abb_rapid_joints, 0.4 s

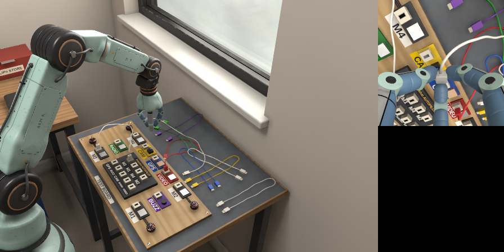R joints 2 22 95 2 52 75, 500 -10 122, 2 2 -100, 21 -98 -2, 14, tips 0 -13 146, 12 8 146, -15 8 147. Torso joints 228. Base. Camera -279 -744 934, 64 46 -61, 58 -81 0
MoveAbsJ [1.8,22.0,94.7,2.2,52.3,74.5], vmax, fine, tool0;
g_MoveTo 14.1;
Set_thumb [0.0,-13.5,146.2];
Set_index [12.4,8.0,146.3];
Set_middle [-14.7,8.4,146.8];
Set_torso [227.5];
Set_base [0.0,0.0,0.0];

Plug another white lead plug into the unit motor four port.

MoveAbsJ [0.4,22.7,98.1,16.5,45.7,42.5], vmax, fine, tool0;
g_MoveTo 0.4;
Set_thumb [0.0,-3.4,140.9];
Set_index [-0.3,-0.2,139.2];
Set_middle [-0.2,-0.4,138.7];
Set_base [-0.1,0.0,0.0];
